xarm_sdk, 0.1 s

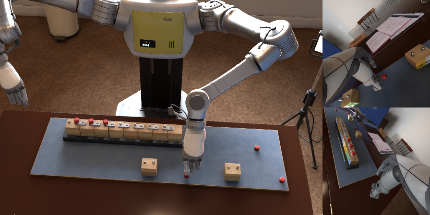R 559 -450 181, 0 0 -100, 76 65 0, 16, tips 16 28 123, 17 74 124, 6 47 80, -11 43 71. L 714 146 65, 5 0 -100, -100 0 -5, 14, tips 16 -29 122, 18 -73 124, 7 -47 80, -11 -43 71. Base. Camera 1442 102 1116, -69 -5 -72, -7 100 1
right.set_servo_cartesian([558.9, -449.7, 181.2, 179.9, -0.1, 130.2])
right.set_gripper_position(130)
right.move_thumb(16.0, 28.2, 122.6)
right.move_index(17.4, 73.6, 123.8)
right.move_middle(6.5, 46.9, 80.0)
right.move_ring(-10.5, 43.1, 71.2)
left.set_servo_cartesian([714.4, 146.2, 65.1, -177.3, 0.0, -90.3])
left.set_gripper_position(118)
left.move_thumb(16.2, -29.2, 122.3)
left.move_index(17.8, -73.0, 123.7)
left.move_middle(6.7, -46.5, 80.1)
left.move_ring(-10.6, -43.5, 70.9)
base.move(0.0, 0.0, 0.0)

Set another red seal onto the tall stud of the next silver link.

right.set_servo_cartesian([559.2, -449.6, 181.1, 179.9, -0.1, 130.2])
right.set_gripper_position(131)
right.move_thumb(15.8, 27.9, 122.1)
right.move_index(17.4, 73.5, 123.2)
right.move_middle(6.4, 47.2, 80.1)
right.move_ring(-10.5, 43.1, 71.3)
left.set_servo_cartesian([714.4, 146.4, 28.2, -177.3, 0.0, -89.8])
left.move_thumb(16.5, -29.5, 122.4)
left.move_index(17.8, -72.9, 123.6)
left.move_middle(6.7, -46.7, 79.5)
left.move_ring(-10.6, -43.6, 70.3)
